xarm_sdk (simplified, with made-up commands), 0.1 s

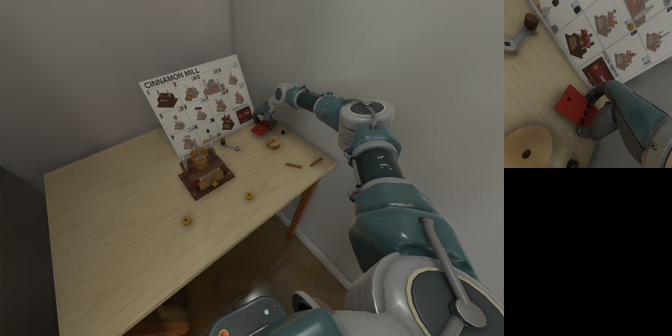R 740 -360 27, 10 -18 -98, 87 50 0, 53, tips 15 11 124, 23 79 125, 6 79 125, -10 40 63, -21 39 57. Base. Camera 126 -35 554, 58 -25 -77, -40 -92 0
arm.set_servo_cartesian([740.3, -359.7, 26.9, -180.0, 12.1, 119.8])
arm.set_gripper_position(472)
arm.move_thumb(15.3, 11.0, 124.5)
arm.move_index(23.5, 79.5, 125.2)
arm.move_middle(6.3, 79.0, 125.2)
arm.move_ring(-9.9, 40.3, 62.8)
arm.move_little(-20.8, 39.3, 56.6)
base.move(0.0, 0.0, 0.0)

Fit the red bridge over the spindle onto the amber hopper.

arm.set_servo_cartesian([736.9, -353.4, 49.5, -180.1, 12.1, 119.8])
arm.set_gripper_position(341)
arm.move_thumb(15.9, 26.9, 122.6)
arm.move_index(22.8, 71.4, 124.2)
arm.move_middle(6.2, 69.0, 123.2)
arm.move_ring(-9.9, 40.3, 60.5)
arm.move_little(-19.9, 38.9, 54.4)
base.move(-0.1, -0.2, 0.0)
